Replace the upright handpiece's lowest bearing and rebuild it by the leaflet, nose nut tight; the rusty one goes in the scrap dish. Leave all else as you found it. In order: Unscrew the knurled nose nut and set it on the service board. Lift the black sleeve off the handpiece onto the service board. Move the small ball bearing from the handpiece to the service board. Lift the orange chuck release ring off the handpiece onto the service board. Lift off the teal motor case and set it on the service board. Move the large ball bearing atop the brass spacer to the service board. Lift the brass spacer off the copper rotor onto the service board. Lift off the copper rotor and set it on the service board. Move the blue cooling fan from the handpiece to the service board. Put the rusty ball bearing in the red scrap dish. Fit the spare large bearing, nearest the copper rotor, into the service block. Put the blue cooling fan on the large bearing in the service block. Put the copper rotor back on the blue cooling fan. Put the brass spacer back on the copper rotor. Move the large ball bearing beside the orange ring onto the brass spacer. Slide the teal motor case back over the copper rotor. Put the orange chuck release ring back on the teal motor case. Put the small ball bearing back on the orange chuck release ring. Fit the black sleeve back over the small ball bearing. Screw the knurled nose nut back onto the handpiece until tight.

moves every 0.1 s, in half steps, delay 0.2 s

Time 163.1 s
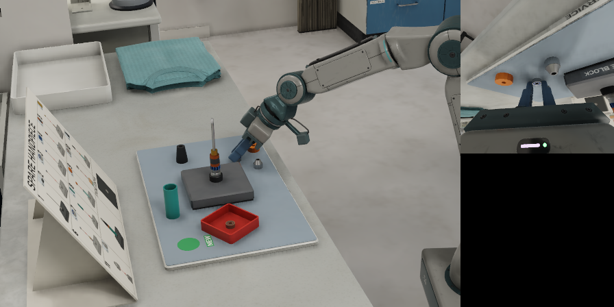C528 R488702641438577515476500403017e599626599

R494398481
R490388469
R487390464
R485392456
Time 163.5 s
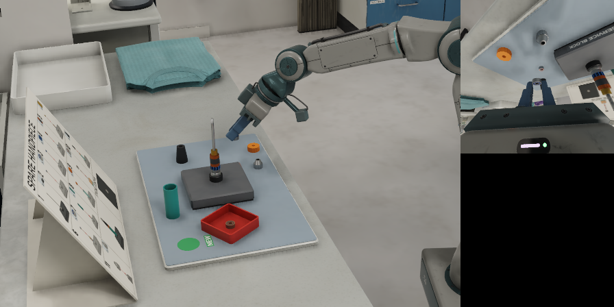C528 R487685638437576516476500403017e603624597

R483396448
R478404436
R472420424
R470446414
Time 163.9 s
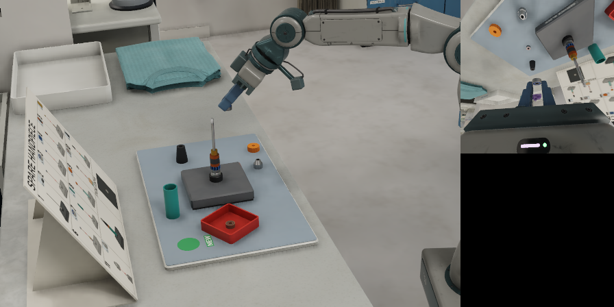C528 R484663629438577516475500403017e605624594

R470474414
R478504432
R486524458500500500500
R495530482
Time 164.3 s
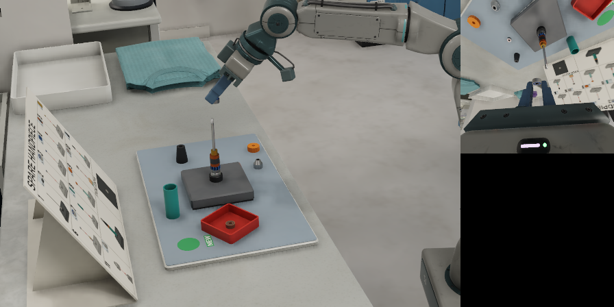C528 R479653611438576516475500403017e601625592

R497524495
R500514500
hold
hold
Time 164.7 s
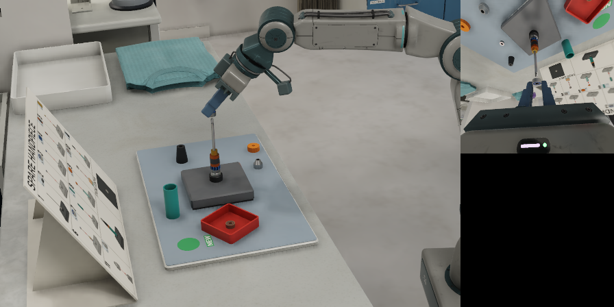C528 R477658608438576516475500403017e601625591

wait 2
R500502500
R500504500
R500506500
R500506500
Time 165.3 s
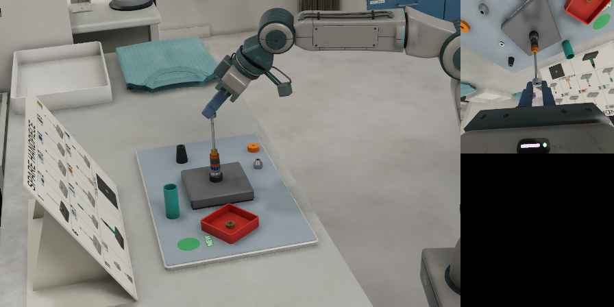C528 R477659608438577516475500403017e601625591

R500508500
R500508500
R500508500
R500506500
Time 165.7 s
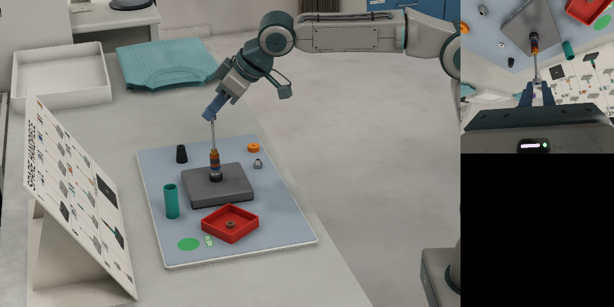C528 R477660608438577516475500403017e601625591

hold
hold
hold
R500518500
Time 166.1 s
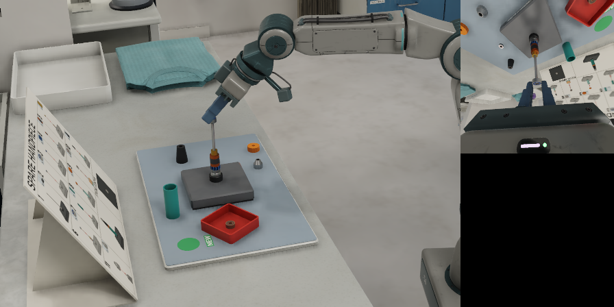C528 R477662608438577516475500403017e601625591

R500540500
R500558500
R500562500
R500554500
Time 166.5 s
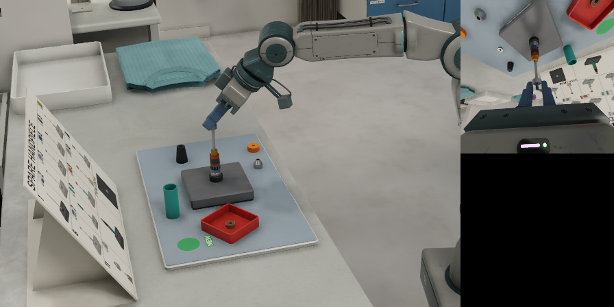C528 R477667608438577516475500403018e601625591

R502540499
R502526499
R500518500
hold
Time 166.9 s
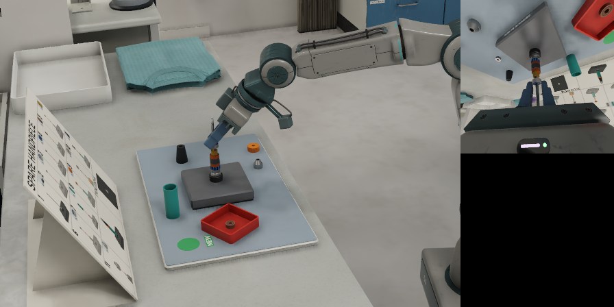C528 R477677608437576516475500403017e601625591

hold
R500504500500500500514
hold
R500502500
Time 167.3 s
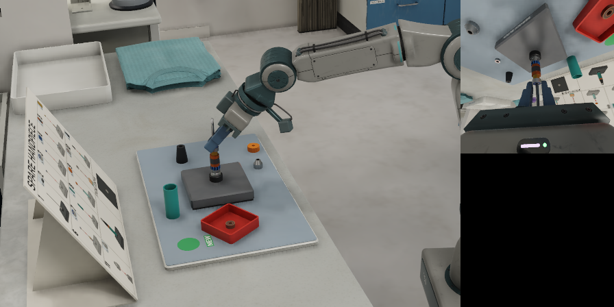C528 R477678608437576516475500403023e601625591

hold
hold
hold
R516494496
R535490490
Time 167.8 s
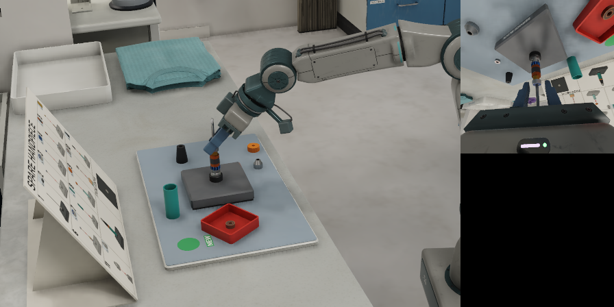C528 R477679608437576516475500403031e601625591

R554484470
R553486452499500498512
R518494433
R472506429
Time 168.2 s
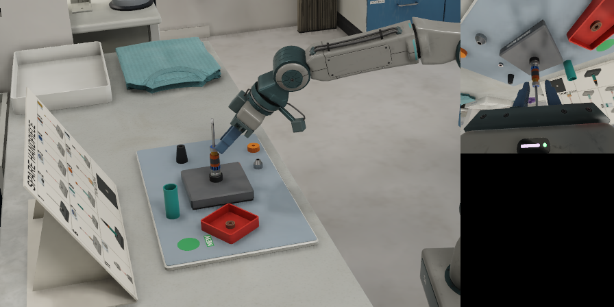C528 R485676604437576516476500403037e608623590

R431520438502500499500
R416524455
R409526468
R414524472
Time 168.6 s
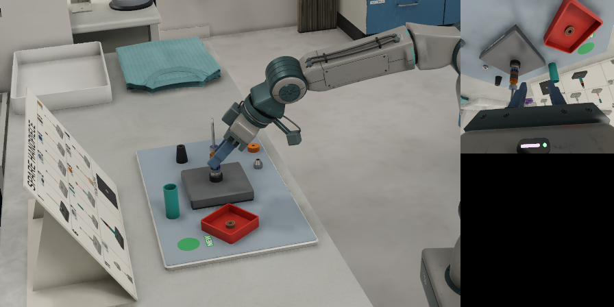C528 R478678591438577516475500403043e604624589

R427520476
R441518480
R458512487
R473508492
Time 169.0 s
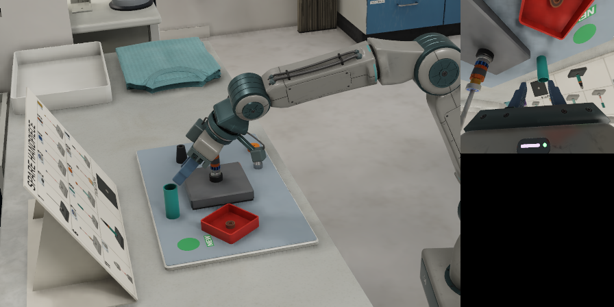C528 R462683585438577516475500403043e586629586

R486502496
hold
hold
hold
